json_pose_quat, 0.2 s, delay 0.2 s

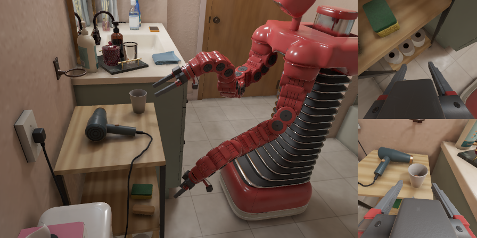R 744 124 902, 87 0 -50, 0 -100 0, 80. L 656 291 445, 41 -28 -87, -57 -82 0, 59. Camera 847 1102 1370, -18 -83 -53, -98 18 4
{"right": {"position": [0.744, 0.124, 0.902], "rotation": [0.000, -0.866, 0.000, -0.500], "gripper": 0.080}, "left": {"position": [0.656, 0.291, 0.445], "rotation": [0.078, 0.923, -0.286, 0.244], "gripper": 0.059}}

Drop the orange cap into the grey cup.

{"done": true}
